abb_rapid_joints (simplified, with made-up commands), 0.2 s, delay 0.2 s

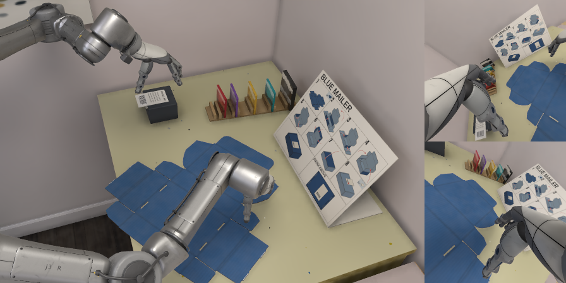R joints 54 23 -40 68 54 -66 -6, 785 -94 115, -5 -5 -100, 70 71 -7, 104, tips 9 -10 133, 25 112 135, 6 113 135, -11 113 131. L joints 56 61 -45 130 52 -98 78, 610 235 332, -3 -1 -100, -99 -15 3, 104, tips 9 10 133, 25 -112 135, 6 -113 135, -11 -113 131. Torso joints 796. Base. Camera 442 -733 1074, 23 67 -71, 95 -32 1
T_ROB_R: MoveAbsJ [54.3,22.8,-39.8,68.0,53.9,-65.6,-6.3], v10, fine, tool0;
T_ROB_R: g_MoveTo 103.7;
T_ROB_R: Set_thumb [8.7,-10.1,133.0];
T_ROB_R: Set_index [24.9,112.3,134.9];
T_ROB_R: Set_middle [6.5,112.8,135.3];
T_ROB_R: Set_ring [-11.3,113.2,131.3];
T_ROB_L: MoveAbsJ [56.1,61.3,-44.9,129.7,51.7,-97.5,78.0], v10, fine, tool0;
T_ROB_L: g_MoveTo 103.7;
T_ROB_L: Set_thumb [8.8,10.0,133.1];
T_ROB_L: Set_index [24.9,-112.5,134.8];
T_ROB_L: Set_middle [6.5,-112.6,135.3];
T_ROB_L: Set_ring [-11.3,-113.2,131.3];
Set_torso [796.2];
Set_base [0.0,0.0,0.0];

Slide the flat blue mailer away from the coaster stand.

T_ROB_R: Set_thumb [8.8,-9.9,133.1];
T_ROB_R: Set_index [24.9,112.2,134.9];
T_ROB_R: Set_middle [6.5,112.7,135.4];
T_ROB_R: Set_ring [-11.4,113.0,131.4];
T_ROB_L: MoveAbsJ [48.1,56.6,-53.0,128.3,38.3,-95.0,84.6], v300, fine, tool0;
